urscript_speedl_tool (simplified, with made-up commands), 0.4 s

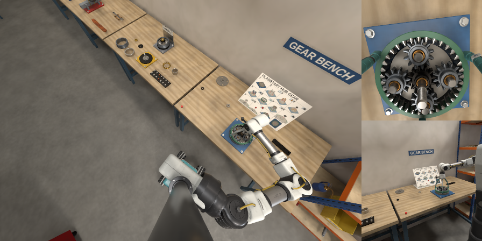R 492 1074 298, 0 100 0, 99 0 13, 170, tips 0 -91 200, 79 47 199, -79 47 200. Base. Camera 1124, -1 93 36, 100 1 0

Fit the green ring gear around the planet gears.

speedl(in_tool([-0.001, -0.001, -0.022, 0.00, 0.00, 0.00]), a=5)
rq_move(2)
set_thumb([-0.003, -0.079, -0.015])
set_index([0.114, 0.068, -0.012])
set_middle([-0.115, 0.068, -0.016])
set_base([0.000, 0.000, 0.000])
